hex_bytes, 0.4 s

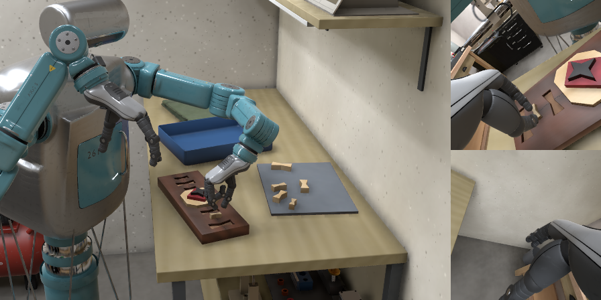R -180 434 1033, 0 100 0, 91 0 -41, 96, tips 15 -12 123, 21 106 124, 4 106 125. L -9 707 1338, -1 100 1, 90 0 44, 1, tips 16 -35 123, 17 -59 124, 7 -44 67. Base. Camera 1588, 0 38 92, 100 -1 0

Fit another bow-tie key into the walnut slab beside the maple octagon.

8008008008008008000008008008008008008008008008007D3B927FA81D7F54B7B217FB84080C7F87C4800800803839800800800
